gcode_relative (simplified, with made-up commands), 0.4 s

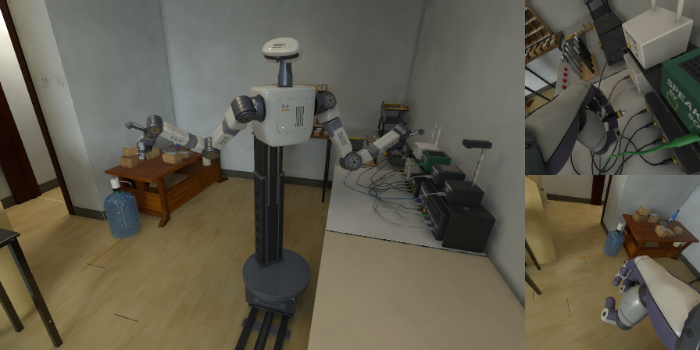R -190 -692 286, 4 -33 -94, -99 -13 0, 11, tips 17 28 106, 17 66 108, 7 43 74, -10 40 66, -21 39 59. L 217 725 196, 15 20 -97, 78 -63 -1, 0, tips 18 -36 105, 19 -55 107, 7 -45 63, -10 -44 56, -22 -42 51. Base. Camera 1206 -669 719, -83 39 -39, 43 90 -1

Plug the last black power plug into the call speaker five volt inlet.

T1 G91 G1 X0.0 Y0.0 Z0.0 A0.0 B0.0 C0.0 S11.6
T2 G91 G1 X36.3 Y34.8 Z-9.8 A0.0 B0.0 C-0.7 S0.0
T2 M100 (thumb) 2.3 -8.3 -8.1
T2 M100 (index) 2.0 6.1 -9.0
